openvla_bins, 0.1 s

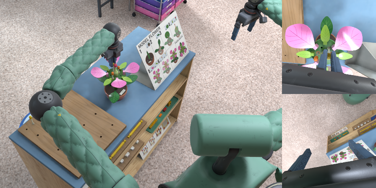R 489 -295 1398, -5 64 77, -80 43 -42, 110. L -149 -160 1517, -5 64 77, 67 -55 50, 11. Camera 1293, 5 -64 -77

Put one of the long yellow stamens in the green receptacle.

128 128 128 128 128 128 255 128 128 128 128 128 128 61
